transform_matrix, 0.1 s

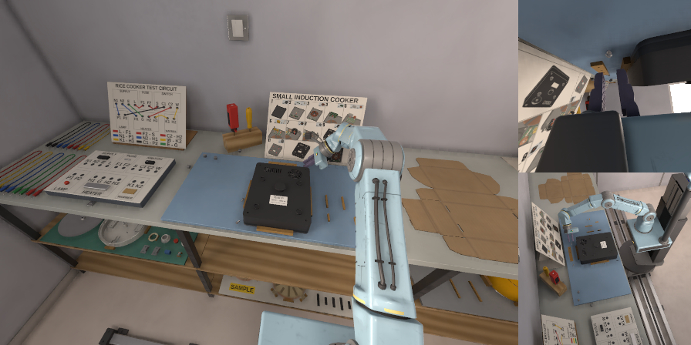R 721 102 52, -2 66 -75, -100 -3 0, 16. Base. Camera 22 198 599, 74 12 -67, 16 -99 0
matrix: 0.026 -0.999 -0.019 0.721 -0.750 -0.032 0.661 0.102 -0.661 -0.003 -0.750 0.052; gripper: 0.016
base: 0.000 0.000 0.000

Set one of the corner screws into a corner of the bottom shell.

matrix: 0.026 -0.999 -0.040 0.717 -0.558 -0.048 0.828 0.100 -0.829 0.001 -0.559 0.041
